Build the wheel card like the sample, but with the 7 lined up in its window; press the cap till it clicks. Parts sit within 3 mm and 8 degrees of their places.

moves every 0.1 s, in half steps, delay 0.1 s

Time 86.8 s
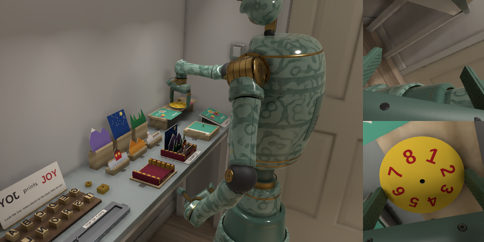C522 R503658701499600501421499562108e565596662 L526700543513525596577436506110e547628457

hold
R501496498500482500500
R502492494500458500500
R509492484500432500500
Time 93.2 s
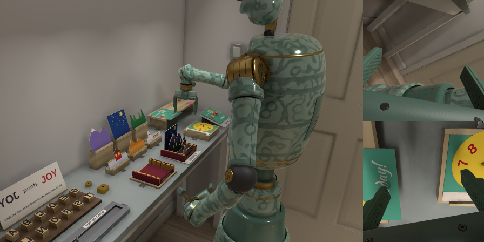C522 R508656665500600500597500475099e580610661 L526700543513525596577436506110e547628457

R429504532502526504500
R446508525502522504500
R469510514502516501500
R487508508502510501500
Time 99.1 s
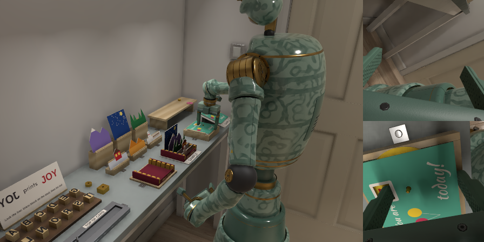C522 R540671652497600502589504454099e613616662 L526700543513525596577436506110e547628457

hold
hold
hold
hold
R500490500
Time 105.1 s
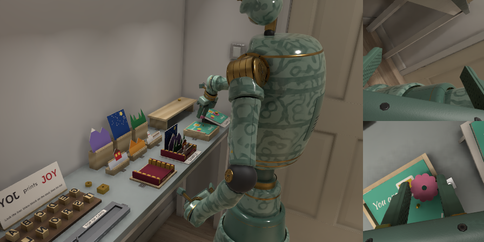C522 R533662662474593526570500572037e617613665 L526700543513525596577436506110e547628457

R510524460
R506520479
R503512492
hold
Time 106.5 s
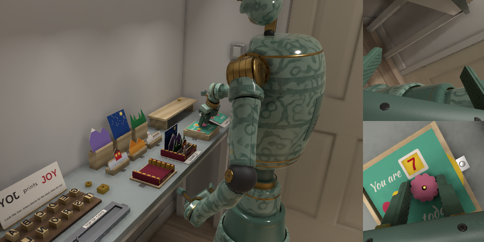C522 R534668654474593525570500572037e618618660 L526700543513525596577436506110e547628457

R500504503
R500508503
R502508501
R500506500500500500512
R500502500
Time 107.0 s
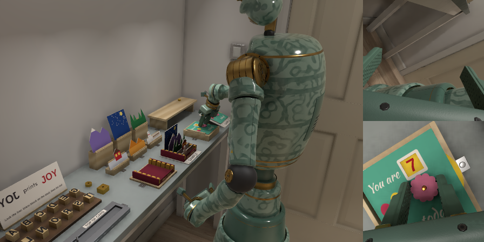C522 R534670655474593525570500572037e618618660 L526700543513525596577436506110e547628457

hold
hold
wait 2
R500488500
R500474503
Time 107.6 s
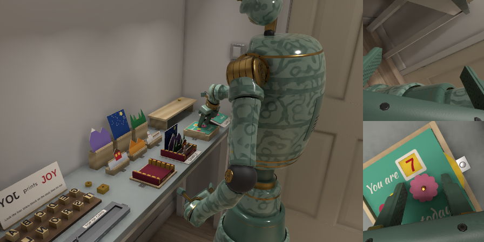C522 R534670655474593525570500572049e618618660 L526700543513525596577436506110e547628457

R493460520
R482454541499502502490
R471456568500504503500
R464464588502504501500
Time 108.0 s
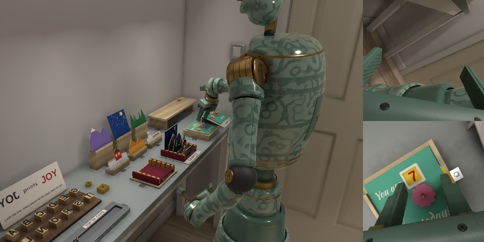C522 R532662660474593525570500571039e617615663 L526700543513525596577436506110e547628457

R460472597502504501500e470484517
R457478598502504501500e466488512
R457482598503504502500e463490510
R456484602e457488510
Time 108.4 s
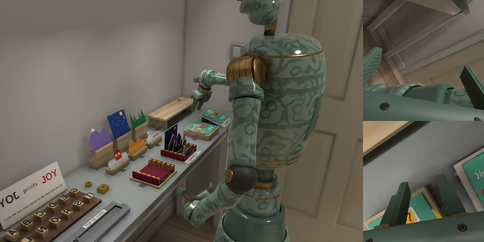C522 R523656680474593527573500569039e611611667 L526700543513525596577436506110e547628457

R459488602503502502500e454488508
R457490600503502502500e448488506
R459492599503504502500
R459494599503504502500
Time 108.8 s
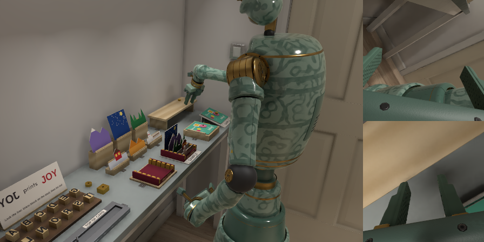C522 R514654701474592529574500568039e601608669 L526700543513525596577436506110e547628457

R459496599503504502500
R458498596503504502500
R462502584
R469504569503502502500
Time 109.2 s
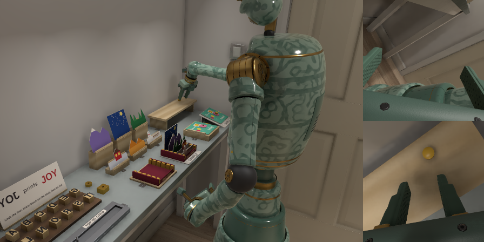C522 R505654724474592530576501565039e581601669 L526700543513525596577436506110e547628457

R481508546
R490508527504502501500
R496506512
hold
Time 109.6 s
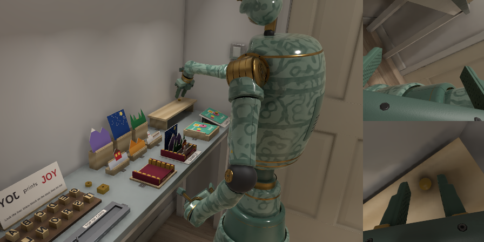C522 R502655730473591532576500564039e573597668 L526700543513525596577436506110e547628457

hold
hold
R500508500
R500518500
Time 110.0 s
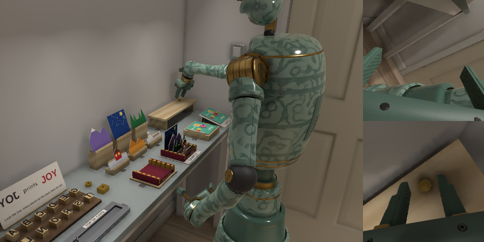C522 R502656730473591532577500564039e573597668 L526700543513525596577436506110e547628457

R500522500
R500518500
hold
hold
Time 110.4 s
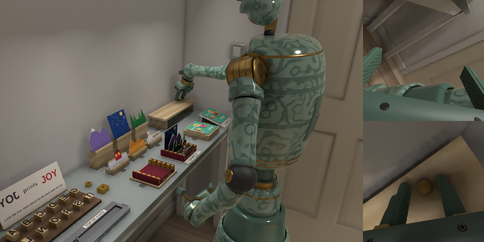C522 R502660731473591532577500564039e571597666 L526700543513525596577436506110e547628457

hold
R500500500500500500462
hold
hold
hold
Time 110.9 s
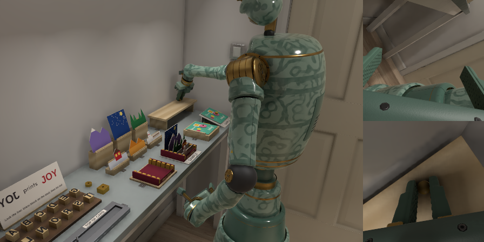C522 R502660731473591532577500564017e570596666 L526700543513525596577436506110e547628457

R501490498
R501476498
R502474501
R502484501
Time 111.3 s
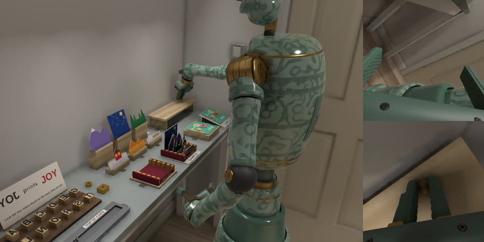C522 R502658730473591532576500564017e572597667 L526700543513525596577436506110e547628457

hold
hold
R507494480
R518490456499498502500
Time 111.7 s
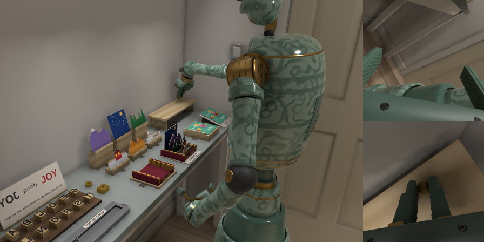C522 R502656731473591532576500564017e572596667 L526700543513525596577436506110e547628457

R533492430
R541496408500496500500
R545502396
R546506395498496499500
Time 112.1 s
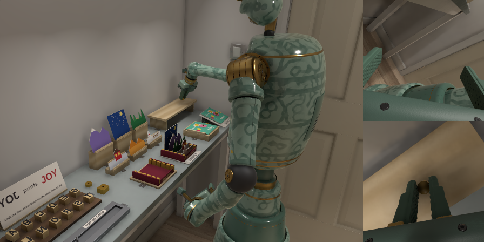C522 R508654718472590533576500565017e588605669 L526700543513525596577436506110e547628457

R546508395
R545510396498496499500
R543510395
R545512396498498499500e551516485
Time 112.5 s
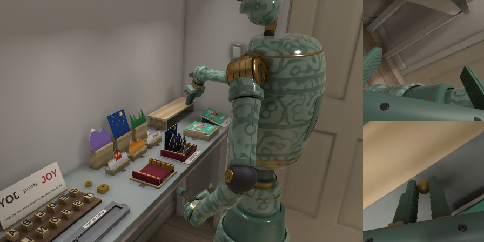C522 R517656696471590532574500567017e604609668 L526700543513525596577436506110e547628457

R545514396498498499500e545518484
R544518398498496499500e539518482
R544520398e536520479
R541522401498498499500
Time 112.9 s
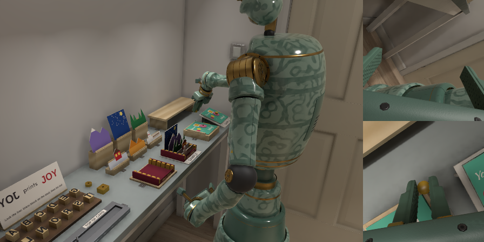C522 R526658675471590531573500569017e613613665 L526700543513525596577436506110e547628457

R536524415498498499500
R527526433
R518524459500498500500
R510520477
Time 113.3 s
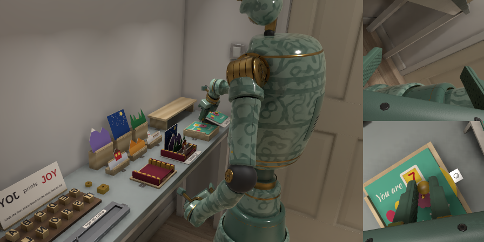C522 R533663658471591530572500570017e619617661 L526700543513525596577436506110e547628457

R504512491
hold
hold
hold
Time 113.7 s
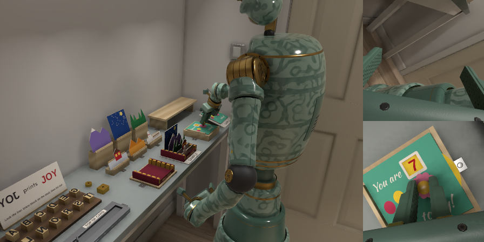C522 R535666654470591530571500570017e620618659 L526700543513525596577436506110e547628457

R500500500
R498504499
R498508499
R500510500
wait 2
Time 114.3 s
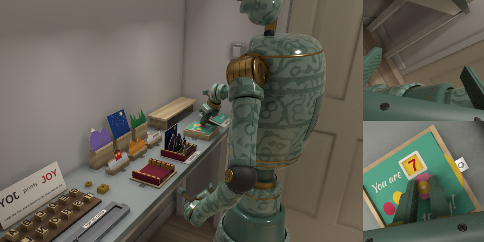C522 R534667654471591530571500570017e620618659 L526700543513525596577436506110e547628457

hold
R500504500
R500508500
R500510500
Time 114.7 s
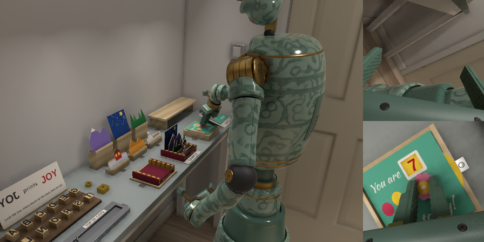C522 R534668654470591530571500570017e620618659 L526700543513525596577436506110e547628457

R500514500
R500516500
R500520500
hold
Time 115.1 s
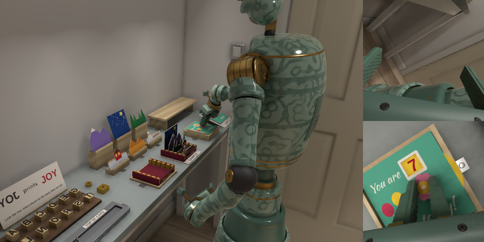C522 R534668654470590531571500570017e620618658 L526700543513525596577436506110e547628457

hold
R500508500
R501498498497498498500
R501496498
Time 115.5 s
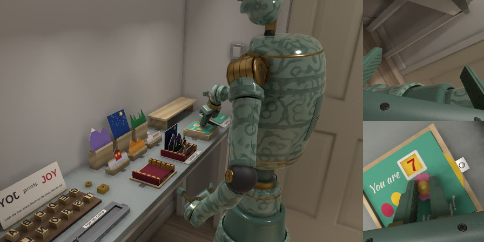C522 R534668654470590531571500570017e620618658 L526700543513525596577436506110e547628457

hold
hold
hold
hold
R500500500500500500514
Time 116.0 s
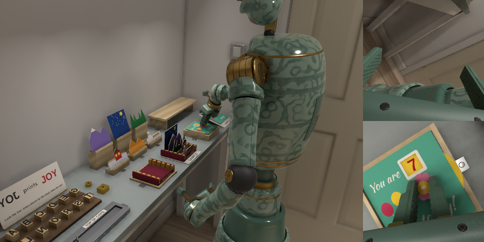C522 R534668654470591530571500571017e620618659 L526700543513525596577436506110e547628457

hold
hold
hold
R500498500500500500540
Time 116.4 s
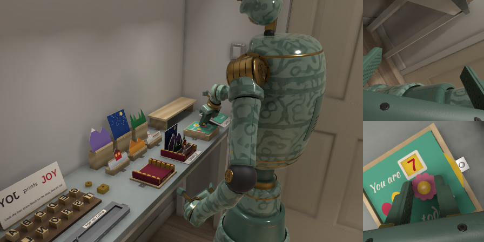C522 R534668654470591530571500571031e620618659 L526700543513525596577436506110e547628457

R501488498500500500540
R502474497500500500540
R506454495500500500540e502496504
R510440490
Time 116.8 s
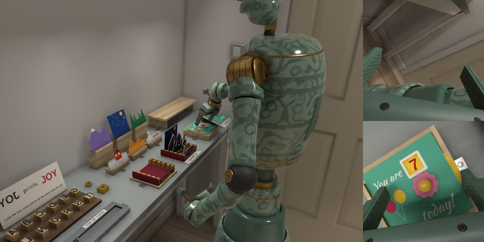C522 R535665654470591530571500571110e620618659 L526700543513525596577436506110e547628457

R515434486
R515434486
R511444488
R506458495
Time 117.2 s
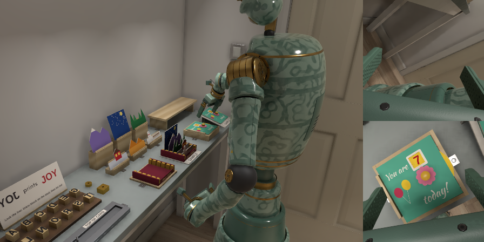C522 R537651651470591530571500571110e620616661 L526700543513525596577436506110e547628457

R502478497
R501492498
hold
hold
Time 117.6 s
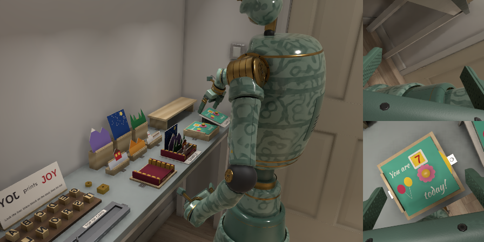C522 R538647651470591530571500571110e618614663 L526700543513525596577436506110e547628457

hold
hold
hold
hold
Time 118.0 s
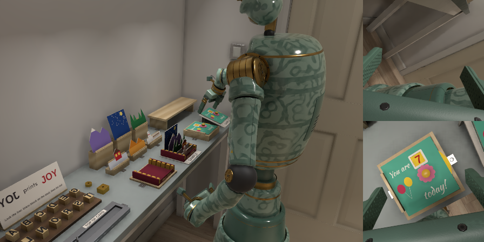C522 R538647651470591530571500571110e618614663 L526700543513525596577436506110e547628457

hold
hold
hold
hold
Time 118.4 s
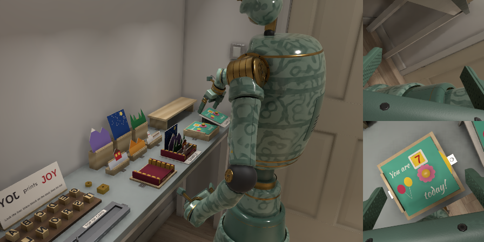C522 R538647651470591530571500571110e618614663 L526700543513525596577436506110e547628457

done
